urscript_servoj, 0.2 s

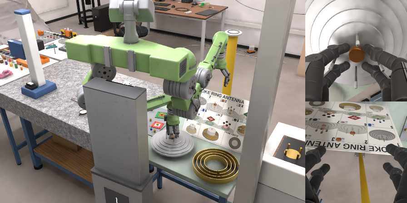R joints 2 26 85 5 113 156 21, 590 -214 344, 0 0 -100, 0 100 0, 100, tips 18 -58 146, 18 58 147, -18 58 147, -18 -58 147. L joints -47 -33 74 61 46 -128 131, 322 -60 90, 0 0 -100, -78 -63 0, 20, tips 19 18 147, 18 -18 147, -18 -18 147, -18 18 147. Torso joints 830. Base. Camera -971 -641 1139, 76 41 -50, 47 -88 -2
servoj([0.0308, 0.4468, 1.4805, 0.0954, 1.9672, 2.7277, 0.3665]) # right
rq_move(53) # right
set_thumb([0.018, -0.058, 0.146]) # right
set_index([0.018, 0.058, 0.147]) # right
set_middle([-0.018, 0.058, 0.147]) # right
set_ring([-0.018, -0.058, 0.147]) # right
servoj([-0.8211, -0.5795, 1.2961, 1.0689, 0.7947, -2.2327, 2.2947]) # left
rq_move(214) # left
set_thumb([0.019, 0.018, 0.147]) # left
set_index([0.018, -0.018, 0.147]) # left
set_middle([-0.018, -0.018, 0.147]) # left
set_ring([-0.018, 0.018, 0.147]) # left
set_torso([0.830])
set_base([0.000, 0.000, 0.0000])

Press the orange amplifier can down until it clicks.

servoj([0.0309, 0.4435, 1.4792, 0.0993, 1.9688, 2.7259, 0.3680]) # right
rq_move(52) # right
set_thumb([0.018, -0.058, 0.147]) # right
servoj([-0.8225, -0.5960, 1.3746, 1.0696, 0.8670, -2.3417, 2.3682]) # left
rq_move(215) # left
set_thumb([0.019, 0.019, 0.147]) # left
set_ring([-0.018, 0.019, 0.146]) # left
set_torso([0.831])
set_base([0.000, 0.000, -0.0001])
